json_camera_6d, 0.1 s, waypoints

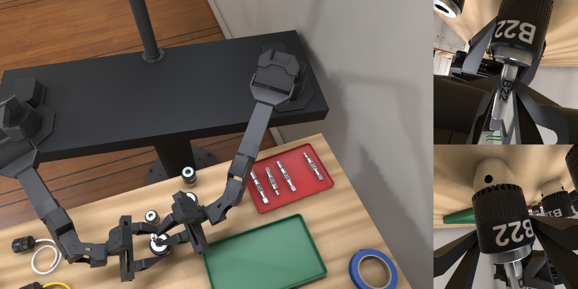R -140 257 768, 89 6 46, -19 -85 49, 56. L -139 230 723, -85 51 13, 41 79 -45, 16. Camera 865, -4 -49 -87
{"right": {"position": [-0.140, 0.257, 0.768], "rotation": [-0.419, 0.521, 0.744, -0.191, -0.851, 0.489], "gripper": 0.056}, "left": {"position": [-0.139, 0.230, 0.723], "rotation": [0.329, 0.335, 0.883, 0.406, 0.794, -0.453], "gripper": 0.016}}

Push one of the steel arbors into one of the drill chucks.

{"right": {"position": [-0.141, 0.258, 0.769], "rotation": [-0.430, 0.516, 0.741, -0.190, -0.854, 0.485], "gripper": 0.059}, "left": {"position": [-0.139, 0.229, 0.724], "rotation": [0.332, 0.343, 0.879, 0.398, 0.793, -0.460], "gripper": 0.031}}
